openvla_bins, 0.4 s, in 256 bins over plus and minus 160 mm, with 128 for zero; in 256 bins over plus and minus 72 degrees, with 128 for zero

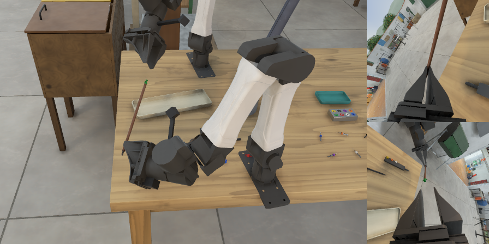R -92 -161 923, -28 91 -31, -50 -41 -76, 28. L -137 56 851, -86 -7 51, 44 39 81, 6. Camera 708, 4 -76 -64

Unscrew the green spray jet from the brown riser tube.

128 134 125 127 129 127 95 128 128 127 128 127 128 0
